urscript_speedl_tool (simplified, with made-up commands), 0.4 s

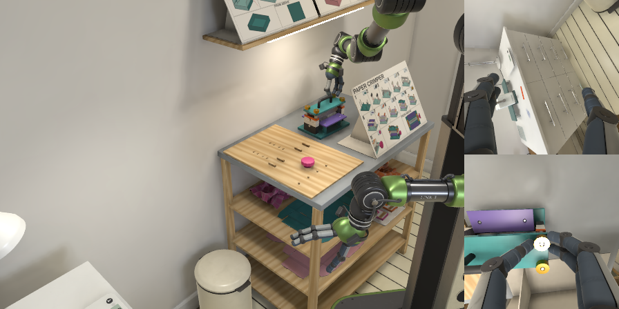R 416 861 1886, 4 100 3, 74 -5 67, 20, tips 0 -20 145, 12 17 147, -12 17 147. L 170 858 869, -76 65 -1, 65 76 1, 126, tips 0 75 145, 12 -74 147, -12 -74 147. Base. Camera 996, -3 52 85, 100 6 0

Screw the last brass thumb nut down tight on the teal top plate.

right: speedl(in_tool([0.003, -0.001, -0.001, 0.01, -0.09, 2.06]), a=5)
right: rq_move(255)
right: set_thumb([0.000, 0.027, -0.015])
right: set_index([0.000, -0.022, -0.010])
right: set_middle([0.000, -0.021, -0.010])
left: speedl(in_tool([0.000, 0.000, 0.000, 0.00, 0.00, 0.00]), a=5)
left: rq_move(0)
left: set_thumb([0.000, 0.000, 0.000])
left: set_index([0.000, 0.000, 0.000])
left: set_middle([0.000, 0.000, 0.000])
set_base([0.000, 0.000, 0.000])
